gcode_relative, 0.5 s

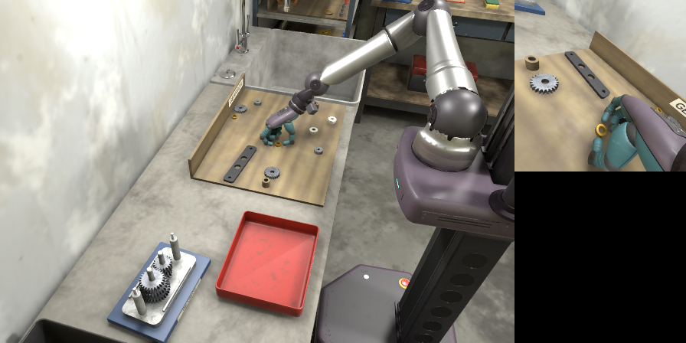R 480 -204 865, -4 17 -98, 97 24 0, 18, tips 17 24 106, 17 70 108, 6 44 74, -10 41 66, -21 39 60. Base. Camera 357 810 1697, 13 -72 -68, -98 -20 1

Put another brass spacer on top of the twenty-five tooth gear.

G91 G1 X0.0 Y0.0 Z0.0 A0.0 B0.0 C0.0 S7.6
M100 (thumb) 0.6 5.6 -0.4
M100 (index) 0.8 -9.3 0.0
